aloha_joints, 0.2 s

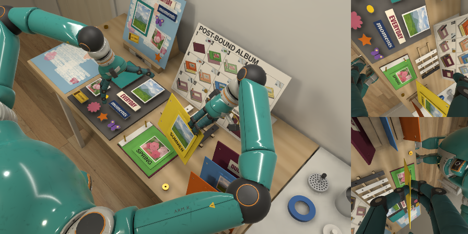R joints 118 69 -72 81 134 -103 -118, 486 -177 232, -38 37 -85, -87 17 47, 0, tips 0 -7 144, 12 6 146, -12 6 146. L joints 128 76 -78 122 -80 75 45, 475 119 200, 27 -21 -94, 81 -47 34, 126, tips 0 94 133, 12 -93 134, -12 -93 134. Torso joints 388. Base. Camera 46 -483 963, 46 41 -79, 67 -74 1
[2.227, 1.325, -1.358, 2.121, -1.391, 1.306, 0.791, 1.00, 0.000, 0.094, 0.133, 0.012, -0.093, 0.134, -0.012, -0.093, 0.134, 2.059, 1.209, -1.252, 1.415, 2.341, -1.790, -2.060, 0.00, 0.000, -0.007, 0.144, 0.012, 0.006, 0.146, -0.012, 0.006, 0.146, 0.388, 0.000, 0.000, 0.000]

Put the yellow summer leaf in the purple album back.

[2.252, 1.243, -1.319, 2.161, -1.436, 1.271, 0.859, 1.00, 0.000, 0.094, 0.133, 0.012, -0.093, 0.134, -0.012, -0.093, 0.134, 1.989, 1.208, -1.244, 1.371, 2.471, -1.781, -1.969, 0.00, 0.000, 0.021, 0.124, 0.012, -0.017, 0.133, -0.012, -0.018, 0.132, 0.388, 0.000, 0.000, 0.000]
